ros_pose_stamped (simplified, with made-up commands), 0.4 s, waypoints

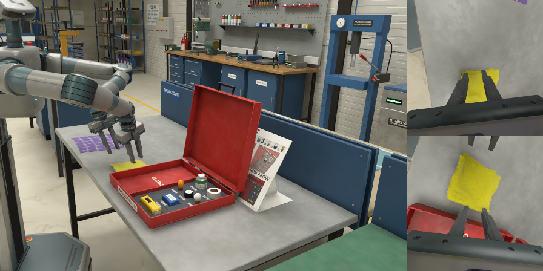R 569 -175 895, 16 26 -95, 74 60 29, 35. L 457 -53 898, 30 3 -95, 78 57 26, 35. Base. Camera 604 -1752 1513, 16 94 -31, 99 -17 2
right_pose: {position: {x: 0.5687, y: -0.1748, z: 0.8953}, orientation: {x: 0.417, y: 0.896, z: 0.153, w: 0.017}}
right_gripper: {position: 0.0352}
left_pose: {position: {x: 0.4566, y: -0.0525, z: 0.8978}, orientation: {x: 0.459, y: 0.876, z: 0.082, w: 0.127}}
left_gripper: {position: 0.0352}
base: {forward: 0.0000, left: 0.0000, turn_left: 0.000}

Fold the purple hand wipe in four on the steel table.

right_pose: {position: {x: 0.6448, y: -0.1426, z: 0.8978}, orientation: {x: 0.329, y: 0.944, z: 0.001, w: 0.001}}
left_pose: {position: {x: 0.4732, y: -0.0189, z: 0.8972}, orientation: {x: 0.337, y: 0.942, z: -0.002, w: 0.003}}
base: {forward: 0.0000, left: -0.0001, turn_left: -0.001}
